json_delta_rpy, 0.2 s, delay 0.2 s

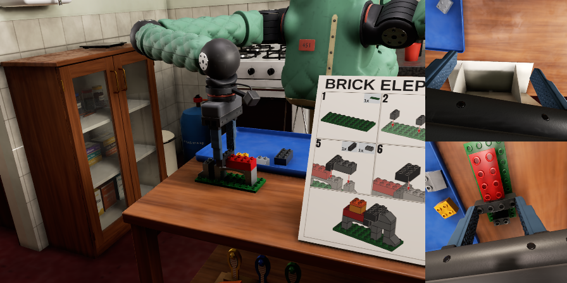R 822 51 83, 0 -1 -100, 99 13 0, 56. L 581 469 319, 0 0 -100, 0 100 0, 110. Camera 1479 538 400, -74 -58 -34, -60 80 -7

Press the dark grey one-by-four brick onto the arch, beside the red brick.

{"right": {"position": {"x": 0.3, "y": -0.1, "z": -5.5}, "grip": 0.40}, "left": {"position": {"x": -0.2, "y": -0.1, "z": 0.2}}}
